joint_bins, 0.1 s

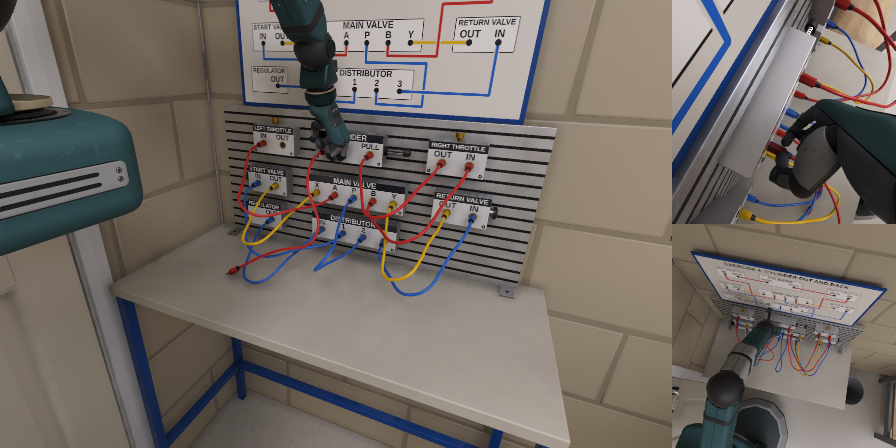R joints -1 46 92 26 101, 681 37 281, 33 59 -74, 3 -78 -62, 4, tips 16 33 106, 19 60 108, 7 46 63. Torso joints 787. Camera -59 -391 466, 81 43 -39, 47 -88 2

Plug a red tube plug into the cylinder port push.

129 121 138 125 128 18 129 126 128 128 130 128 128 128 130 128
